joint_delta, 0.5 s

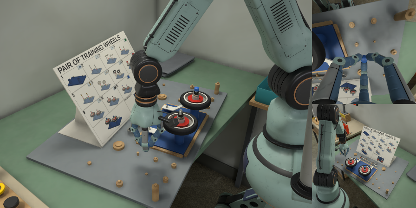R joints -31 16 121 -8 35 -13, 330 207 93, 0 0 -100, 64 77 0, 12, tips 0 -13 146, 12 7 146, -12 7 146. Torso joints 240. Base. Camera 35 789 644, 35 -77 -53, -91 -42 0

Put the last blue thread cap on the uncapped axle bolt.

R581332588530575391488t500508496i489494494m511494494 B500500500
